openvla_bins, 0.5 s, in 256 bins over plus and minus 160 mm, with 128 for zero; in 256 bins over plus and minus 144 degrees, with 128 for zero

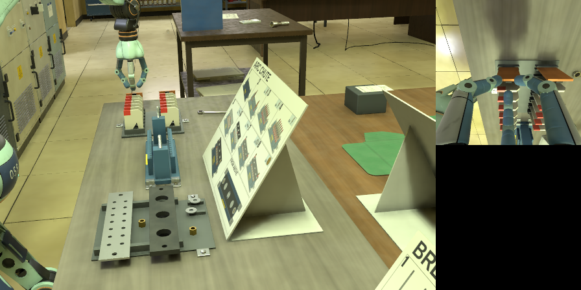R -282 -201 1660, 4 93 37, 92 11 -36, 26, tips 0 -21 146, 18 10 146, -18 10 147. Base. Camera 530, -3 -93 -37

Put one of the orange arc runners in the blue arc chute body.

128 149 143 128 128 128 31 128 131 128 124 126 128 131 126 128 128 128 128
